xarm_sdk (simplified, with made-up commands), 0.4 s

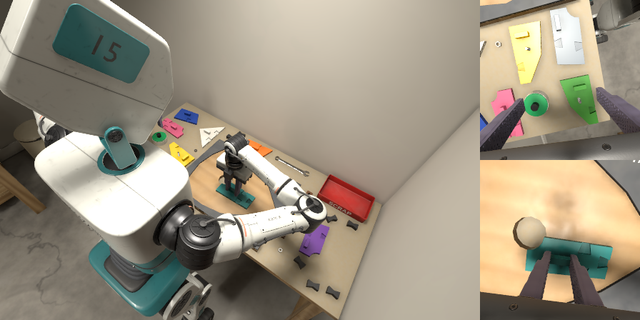R 369 -105 42, -1 1 -100, 0 -100 -1, 33. L 329 320 137, 0 -1 -100, -100 9 0, 128. Base. Camera -87 -414 882, 55 34 -76, 58 -81 5
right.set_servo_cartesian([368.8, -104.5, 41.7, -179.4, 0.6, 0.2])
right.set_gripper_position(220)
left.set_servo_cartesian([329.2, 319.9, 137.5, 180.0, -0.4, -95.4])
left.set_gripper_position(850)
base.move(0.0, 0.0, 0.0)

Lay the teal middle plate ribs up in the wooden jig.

right.set_servo_cartesian([368.8, -104.2, 42.5, -179.4, 0.6, 0.2])
right.set_gripper_position(293)
left.set_servo_cartesian([332.3, 320.5, 137.0, 180.0, -0.4, -95.4])
